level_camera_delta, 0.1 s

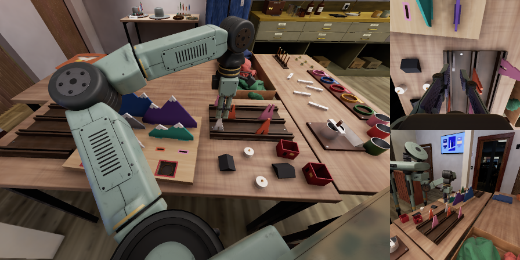R 101 341 415, 0 100 0, 5 0 100, 22. Base. Camera 1308, 0 73 68, 100 0 0

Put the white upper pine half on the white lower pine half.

R498514497500502500500 B500500500
